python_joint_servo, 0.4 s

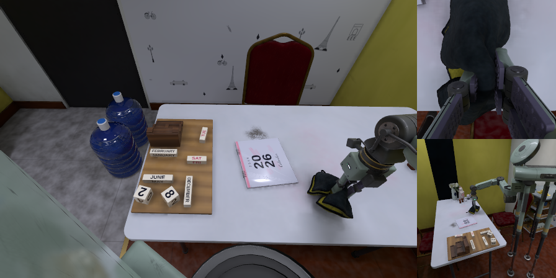R joints 75 104 -95 114 -79 80 6, 654 -139 802, 0 0 -100, 53 -85 0, 14. Torso joints 599. Base. Head 33 49. Camera 221 43 1326, 55 36 -75, 55 -84 0
arm.servo_j([1.308, 1.816, -1.650, 1.993, -1.380, 1.402, 0.105])
arm.gripper.move(0.014)
torso.move(0.599)
base.move(0.000, 0.000, 0.000)
head.move(0.577, 0.852)

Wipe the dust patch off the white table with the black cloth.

arm.servo_j([1.109, 1.832, -1.689, 1.905, -1.358, 1.381, 0.553])
arm.gripper.move(0.008)
head.move(0.579, 0.851)
